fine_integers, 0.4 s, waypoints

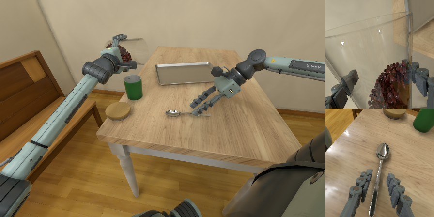R 407 -392 42, 37 54 -75, 83 -56 0, 35. L 747 -276 191, 71 -71 -3, -12 -7 -99, 96. Camera 139 -48 385, 63 -43 -64, -57 -82 0
40708,-39189,4203,-23571,-12525,-8804,3500,74709,-27618,19146,-8834,17778,-18211,9608

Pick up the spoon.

40488,-39193,1909,-23603,-12488,-8822,3000,74651,-27613,19310,-8796,17788,-18185,8497
